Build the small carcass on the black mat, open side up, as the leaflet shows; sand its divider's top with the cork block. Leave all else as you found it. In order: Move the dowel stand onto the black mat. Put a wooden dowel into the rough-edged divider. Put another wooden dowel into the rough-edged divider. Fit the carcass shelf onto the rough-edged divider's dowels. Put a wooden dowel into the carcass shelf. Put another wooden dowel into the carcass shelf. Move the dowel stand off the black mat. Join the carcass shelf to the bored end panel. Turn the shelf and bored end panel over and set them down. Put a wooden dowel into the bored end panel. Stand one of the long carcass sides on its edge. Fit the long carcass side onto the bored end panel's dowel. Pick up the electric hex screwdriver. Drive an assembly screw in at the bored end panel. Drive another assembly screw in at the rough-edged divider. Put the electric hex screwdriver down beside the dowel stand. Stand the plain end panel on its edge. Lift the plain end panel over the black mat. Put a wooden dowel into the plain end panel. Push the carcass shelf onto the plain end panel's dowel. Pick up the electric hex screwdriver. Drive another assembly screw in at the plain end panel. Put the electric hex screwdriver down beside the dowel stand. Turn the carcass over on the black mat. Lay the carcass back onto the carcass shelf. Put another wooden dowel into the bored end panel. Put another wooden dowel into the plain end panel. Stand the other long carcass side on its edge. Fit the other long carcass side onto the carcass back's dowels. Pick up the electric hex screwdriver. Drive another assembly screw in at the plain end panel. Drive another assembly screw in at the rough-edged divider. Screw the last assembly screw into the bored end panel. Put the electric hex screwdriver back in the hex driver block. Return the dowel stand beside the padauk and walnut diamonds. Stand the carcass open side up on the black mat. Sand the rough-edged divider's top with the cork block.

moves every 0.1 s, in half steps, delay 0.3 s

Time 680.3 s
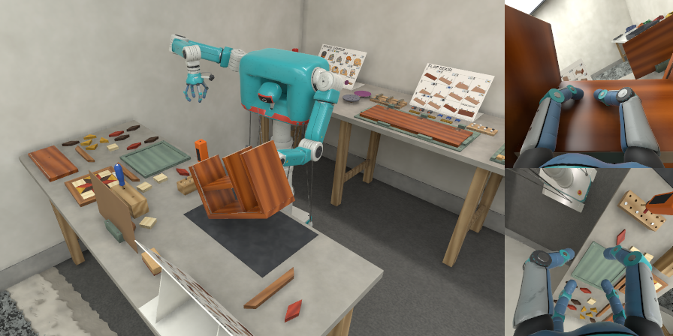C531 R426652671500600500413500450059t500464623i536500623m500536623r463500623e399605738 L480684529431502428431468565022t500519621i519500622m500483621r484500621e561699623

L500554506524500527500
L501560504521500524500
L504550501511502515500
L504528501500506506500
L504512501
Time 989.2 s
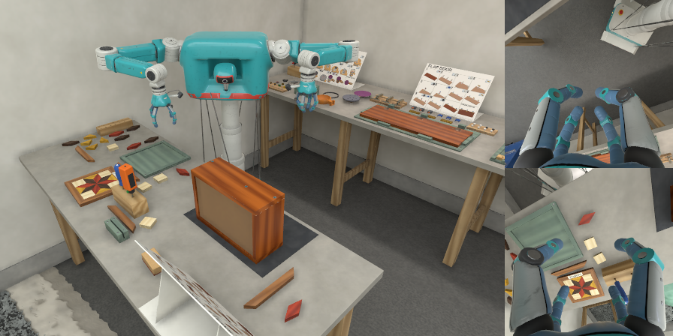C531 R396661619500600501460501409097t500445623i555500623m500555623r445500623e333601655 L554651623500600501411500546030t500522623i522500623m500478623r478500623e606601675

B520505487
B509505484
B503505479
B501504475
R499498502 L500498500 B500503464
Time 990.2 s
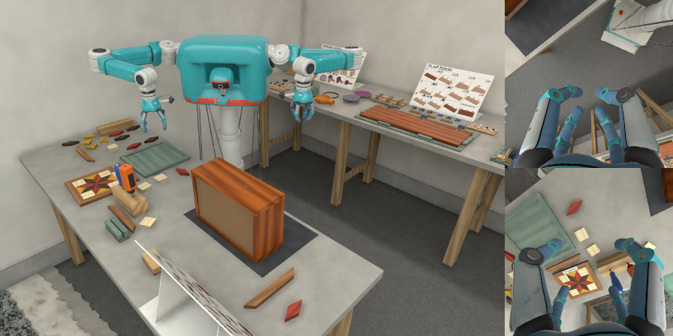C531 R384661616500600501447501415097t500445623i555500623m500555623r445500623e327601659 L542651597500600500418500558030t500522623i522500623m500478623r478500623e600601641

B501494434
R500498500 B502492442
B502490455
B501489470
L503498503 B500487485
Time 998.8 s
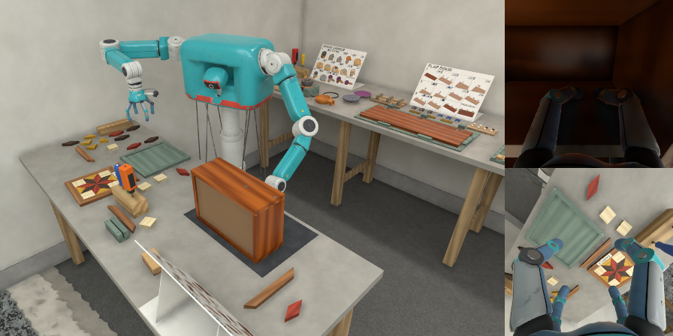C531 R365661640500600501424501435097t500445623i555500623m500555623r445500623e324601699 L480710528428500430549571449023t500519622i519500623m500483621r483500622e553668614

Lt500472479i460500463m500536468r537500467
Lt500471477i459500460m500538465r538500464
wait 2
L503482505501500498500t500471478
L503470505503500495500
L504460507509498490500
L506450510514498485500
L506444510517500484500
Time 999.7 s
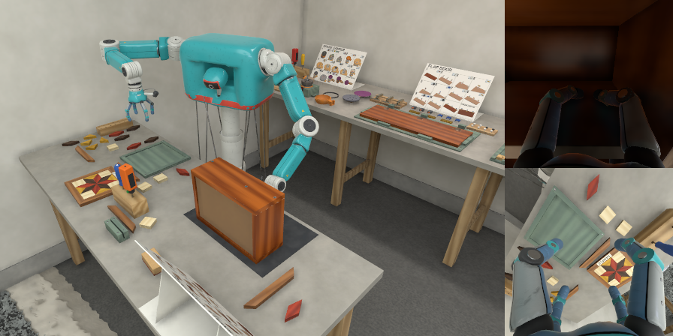C531 R365662640500600501424501435097t500445623i555500623m500555623r445500623e324602699 L480710528428503431551571451022t500519621i519500623m500483621r483500621e555667614

L504448507517502482500
L506446510515502481500
L505450514515500481500
L507456514517500482500
L507466514517500482500
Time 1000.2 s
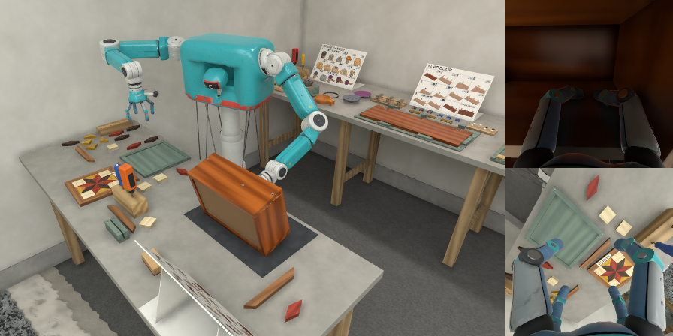C531 R365661640500600501424501435097t500445623i555500623m500555623r445500623e324601699 L482704530431530434564568464022t500519621i520500622m500484621r484500621e564663617

L508470510515500483500
L506470510515500483500
L505472512517500482500
L505474512517500482500
L505478512517500482500
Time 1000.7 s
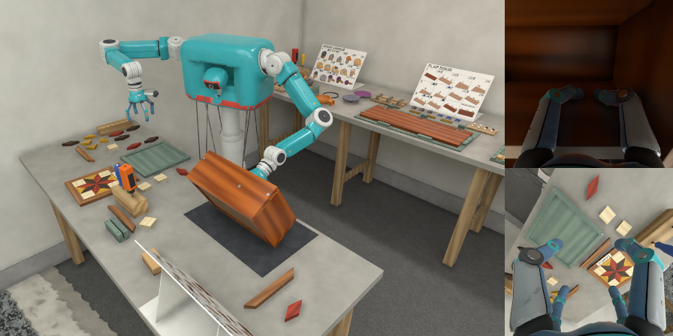C531 R365661640500600501424501435097t500445623i555500623m500555623r445500623e324601699 L485702533440555442577560477022t500519621i520500622m500484621r484500621e568658614

L506478510517502482500
L506482510516500479500e486486474
L506484508516500479500e482490475
L506488510517500482500e481486470
L506486508517500482500e479482468
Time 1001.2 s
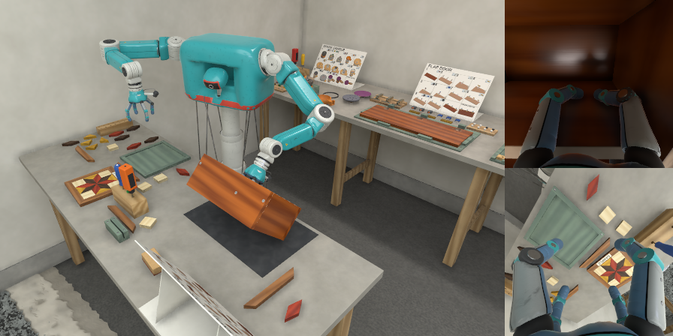C531 R365661640500600501424501435097t500445623i555500623m500555623r445500623e324601699 L487702535453576455587547487022t500519621i520500622m500484621r484500621e566653607

L506490510518500480500e475484469
L504492509518500480500e471484468
L502494507518500480500e469488469
L503494505518500480500e464490470
L503496505518500480500e464488470
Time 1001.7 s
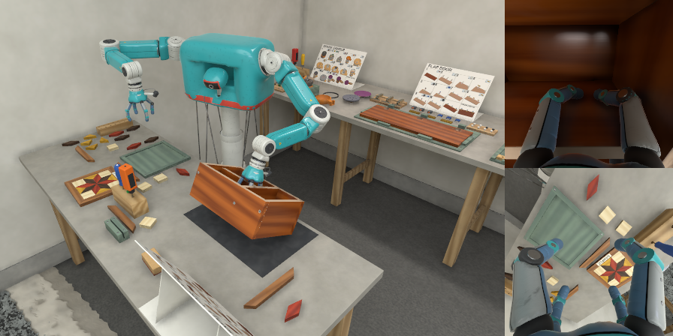C531 R365661640500600501424501435097t500445623i555500623m500555623r445500623e324601699 L488707537469591471595530494022t500519621i520500622m500484621r484500621e560650600

L501498504518500480500
L501500504518500480500i459500461m500538464
L499500504518500480500
L499502502517500482500
L498502501514500485500
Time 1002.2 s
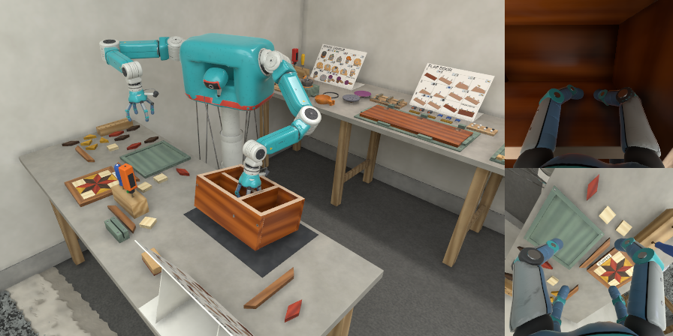C531 R365661640500600501424501435097t500445623i555500623m500555623r445500623e324601699 L489713538488599490599511497022t500519621i520500622m500484621r484500621e549649593

L497502503507500489500
L497500503
L499498502
L499496502
L499494502
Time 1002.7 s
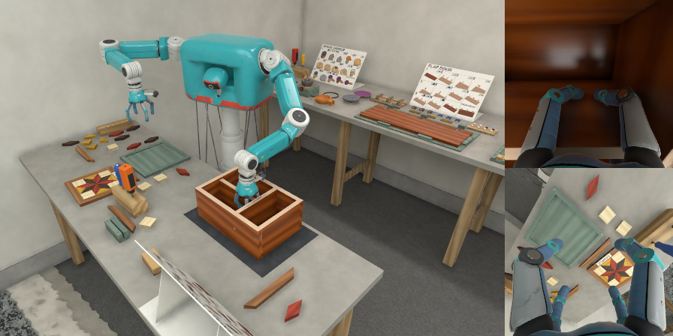C531 R365661640500600501424501435097t500445623i555500623m500555623r445500623e324601699 L489720539500600501600500498021t500519621i520500622m500484621r484500621e538650590

L499496502
L498498501
hold
hold
L501490504
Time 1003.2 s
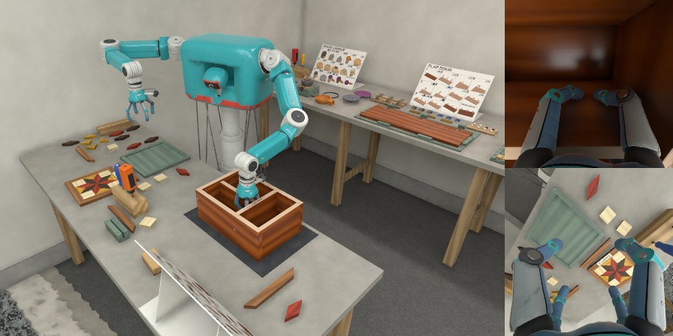C531 R365661640500600501424501435097t500445623i555500623m500555623r445500623e324601699 L489721539500600500600500498022t500519621i520500622m500484621r484500621e538650590

L503498505t500476484i465500473m500532475r532500475
L503496505t500491496i486500494m500513494r513500494
Lt500501500i501500500m500499500r499500500
Lt500502500i502500500m500498500r498500500
Lt500503500i504500500m500497500r497500500
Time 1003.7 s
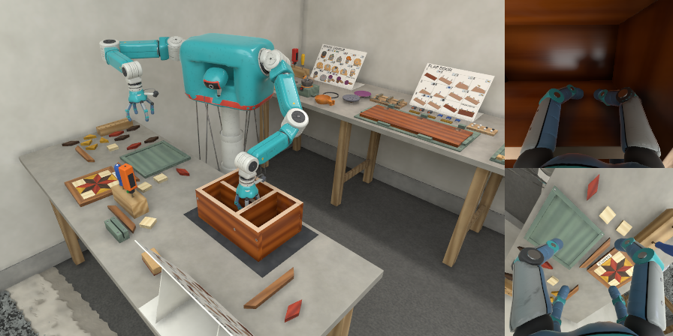C531 R365661640500600501424501435097t500445623i555500623m500555623r445500623e324602699 L490721539499600500600501498022t500519621i520500622m500483621r484500621e538650590

Lt500503500i504500500m500497500r497500500
Lm500497500r497500500
hold
Lt500499500
hold
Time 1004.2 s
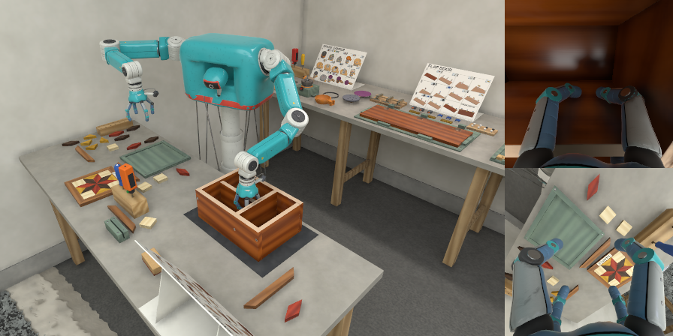C531 R365661640500600501424501435097t500445623i555500623m500555623r445500623e324602699 L490721539500600500600500498031t500524622i524500623m500479622r479500622e538650590

hold
hold
L501466502
L499430502
L498400501
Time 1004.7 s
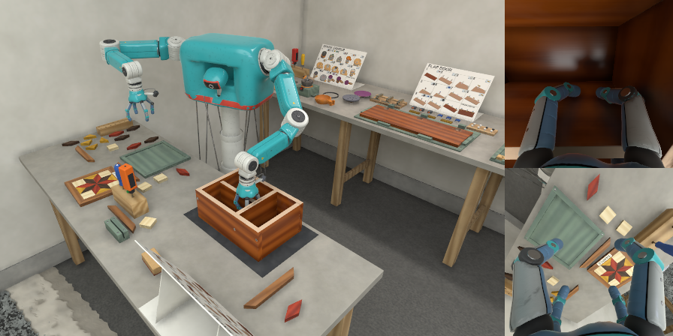C531 R365661640500600501424501435097t500445623i555500623m500555623r445500623e324602699 L490721539500600500600500498032t500523622i525500623m500478622r478500622e538650590

L495382503502500501500t500502500i501500500m500498500r498500500e520452478
L485376502512506495500t500503501i502500500m500496501r496500501e492444469
L470378503521514489500t500504501e456440462
L460382502526518488500m500497501r497500501e434434458
L458382503528520487500e426412458
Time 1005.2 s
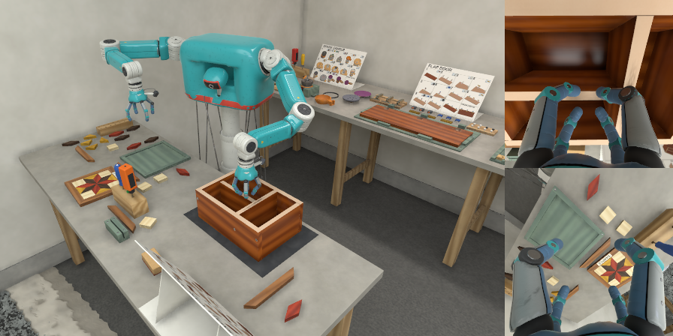C531 R366661640500600501424501435097t500445623i555500623m500555623r445500623e324602699 L488695539502600503600499496035t500524622i526500623m500476622r476500622e542639585

L457380505530520487500r498500500e419394462
L460386504528518489500m500499500e412394473
L464402503523516490500r499500500e416410489
L472424503519514492500e426430497
L476434504517512492500t500501500
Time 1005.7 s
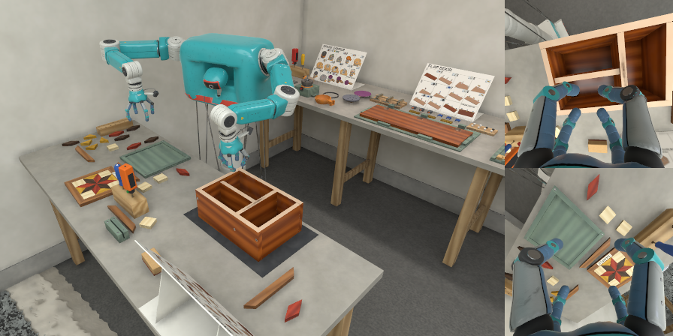C531 R365661640500600501424501435097t500445623i555500623m500555623r445500623e324601699 L477663540516595527597490476040t500527623i527500623m500473623r473500623e521615575

L480440505514512493500e429432512
L482452512512512495500e443440514
L488460515509512496500e459448516
L489466518509514496500e461460517
L489464518510514494500e453466521
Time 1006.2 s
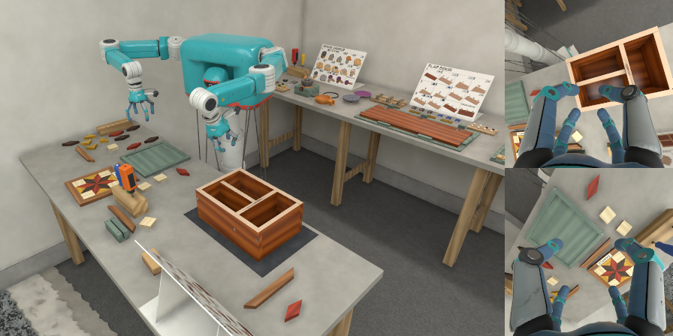C531 R365661640500600501424501435097t500445623i555500623m500555623r445500623e324601699 L470645541527588539592488463041t500528623i527500623m500473623r472500623e502596577

L490468522507518498500e469456517
L492478529501528502500e511440513
L501490537498536506500e540438506
L503496542496542509500e548440504
L503502552495548511500e554442508
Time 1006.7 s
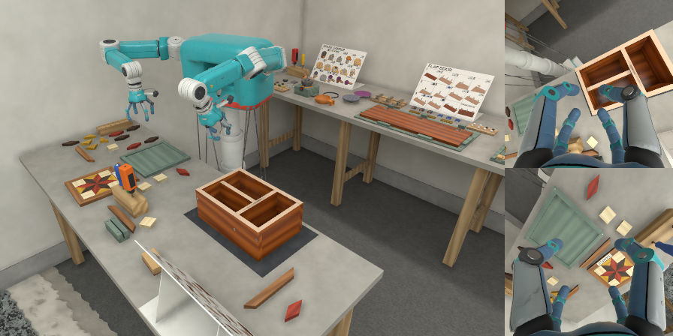C531 R365662640500600501424501435097t500445623i555500623m500555623r445500623e324602699 L467638547535585539584489446042t500528623i527500623m500473623r472500623e496583581

L504510565493554513500e555446510
L506518572493560513500e555456510
L508526572494564515500
L510536567497566520500
L510546558502564523500
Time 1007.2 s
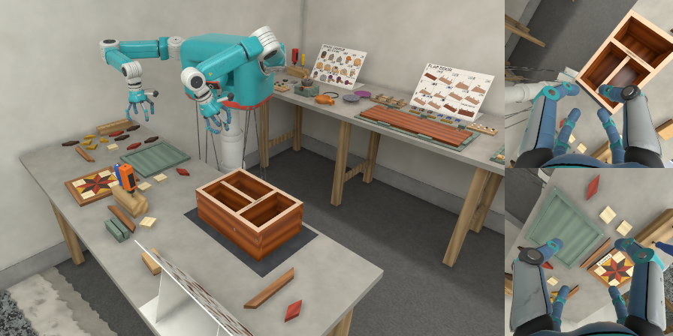C531 R365662640500600501424501435097t500445623i555500623m500555623r445500623e324602699 L468640561539591515550493414042t500528623i527500623m500473623r472500623e510568583

L510556550506562524500
L511566544509562527500
L512572540509562527500
L511572536508560527500e544538489
L510564532508554525500e535534493
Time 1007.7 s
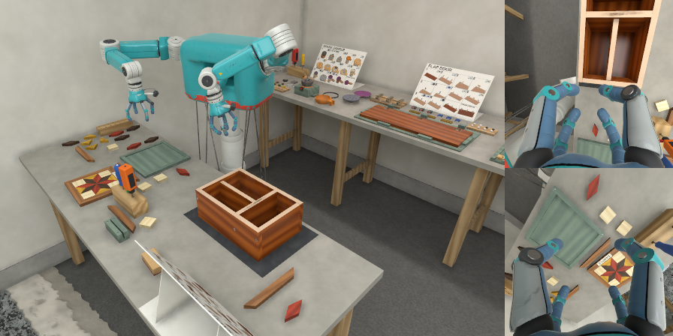C531 R365661640500600501424501435097t500445623i555500623m500555623r445500623e324601699 L470655576521598498491500400042t500528623i527500623m500473623r472500623e525570582

L508550525507544520500
L506530516503526511500
L502510507501510504500
hold
hold
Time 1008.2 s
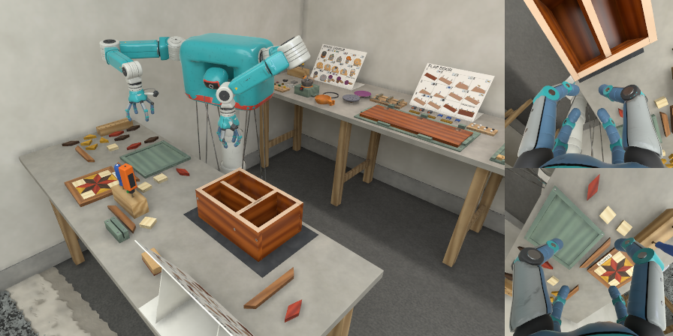C531 R365661640500600501424501435097t500445623i555500623m500555623r445500623e324602699 L472671583500600500449500414042t500528623i527500623m500473623r472500623e534578580

hold
B500500502
L501498502 B500500507
B500500515
B500500523
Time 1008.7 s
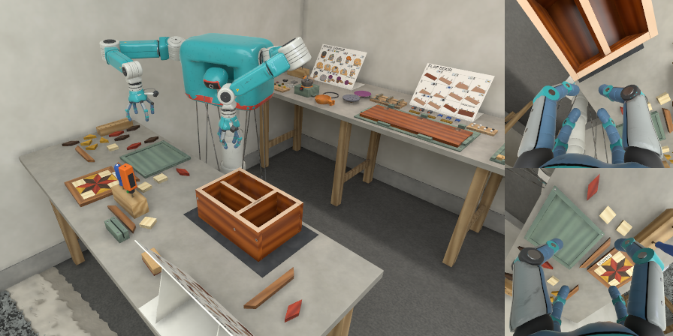C531 R365661640500600501424501435097t500445623i555500623m500555623r445500623e324601699 L472671583500600500448500414042t500528623i527500623m500473623r472500623e534579580

L503496503 B500501529
R502496501 B500502535
L502498501 B500503541
R501498498 B500505547
B500506552
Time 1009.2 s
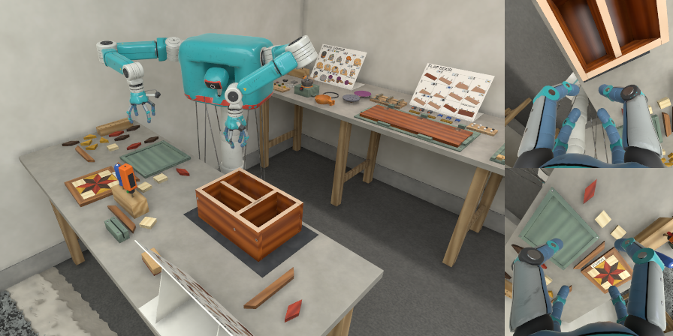C531 R370661632500600501430501428097t500445623i555500623m500555623r445500623e323602687 L481671585500600500456500410042t500528623i527500623m500473623r472500623e543579587

R502498501 B500507556
B500509562
L502498501 B500511566
B501513571
B502515575
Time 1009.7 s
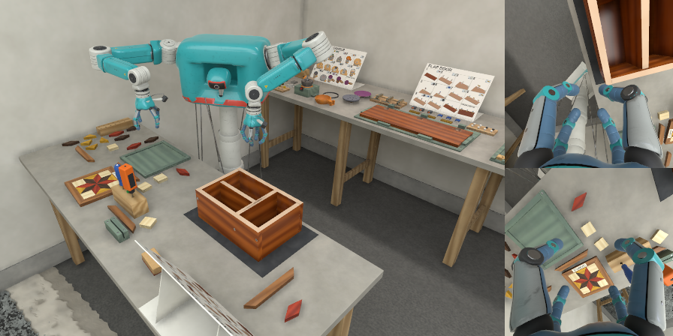C531 R382661615500600501446501416097t500445623i555500623m500555623r445500623e326602659 L501671591500600500475500403042t500528623i527500623m500473623r472500623e562579606

B502518575
R502498501 L500498500500498500500 B502520573
B502523573
L499498502500500500500 B502526573
B501528574
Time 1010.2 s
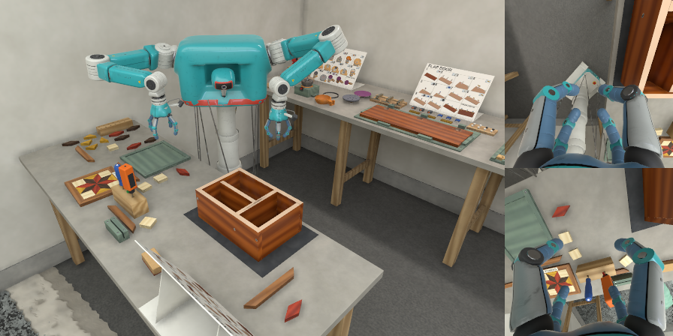C531 R407661594500600501473501404097t500445623i555500623m500555623r445500623e339602619 L527671606500600500505500400042t500528623i527500623m500473623r472500623e581579638

L502498501 B501531571
B501534571
B501537568
B501540560
B501543555
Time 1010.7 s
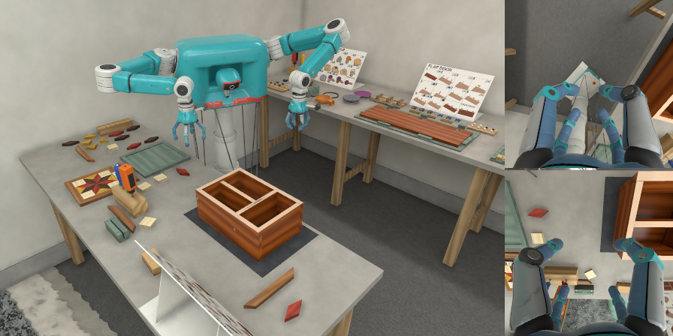C531 R439661579500600501506501400097t500445623i555500623m500555623r445500623e367602581 L549671630500600500537500407042t500528623i527500623m500473623r472500623e590579677

B499545552
B499548548
B498551548
B498553544
B498556537
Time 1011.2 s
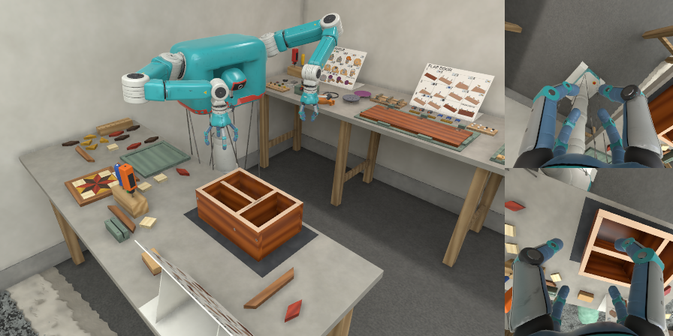C531 R470661574500600501533501406097t500445623i555500623m500555623r445500623e401602556 L562671653500600500561500421042t500528623i527500623m500473623r472500623e588579710

B498558530
L498496499 B498560524
B498561530
B499561542
B501562546
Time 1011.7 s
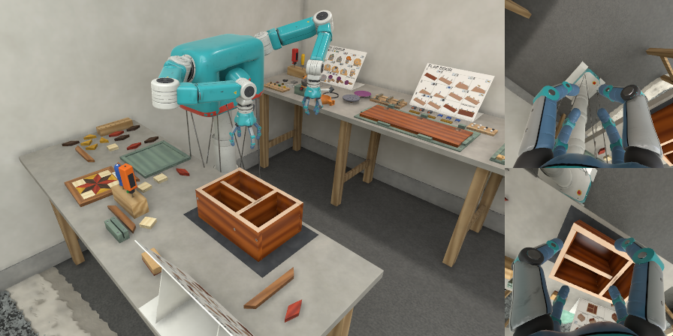C531 R489662575499600501548501412097t500445623i555500623m500555623r445500623e422602546 L567671667500600500573500432042t500528623i527500623m500473623r472500623e582579728

R505498503 B504563530
B506564511
R497498497
L495496497 B510565478
R491496502 B516564479
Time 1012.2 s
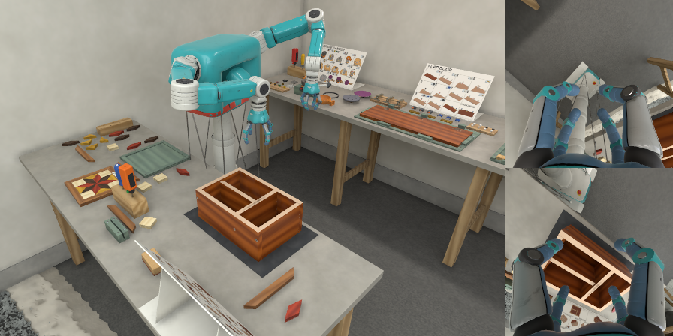C531 R504661580499600500560501420097t500445623i555500623m500555623r445500623e442602542 L567671683500600500582500443042t500528623i527500623m500473623r472500623e574579744

B526564466
B537563452
R504502493 B546561440
L502498494500502500500 B553559431
B559556426
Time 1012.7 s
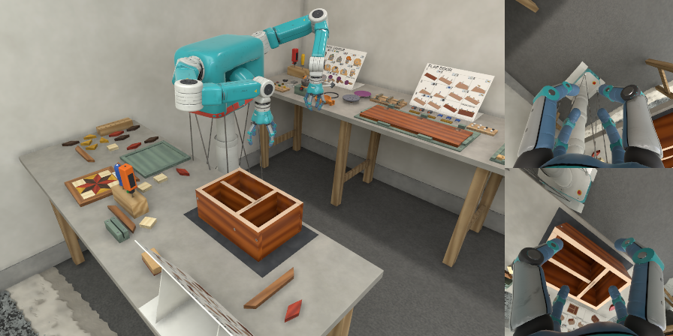C531 R507661574500600500558500418097t500445623i555500623m500555623r445500623e445602537 L575671674500600500581500441042t500528623i527500623m500473623r472500623e584579735

R500498500 L500498500 B564553423
R501500496 B567550420
B569548418
B569545419
B566542422
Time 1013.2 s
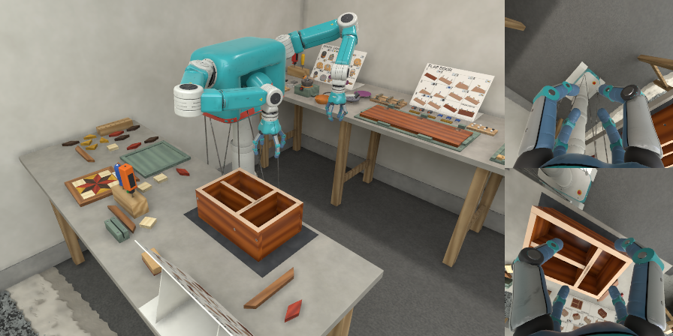C531 R513661550499600500543501410097t500445623i555500623m500555623r445500623e445602525 L596671638500600500569500427042t500528623i527500623m500473623r472500623e615579697

L498498501 B562539426
B555537431
B546535437
B537533444
B526531452
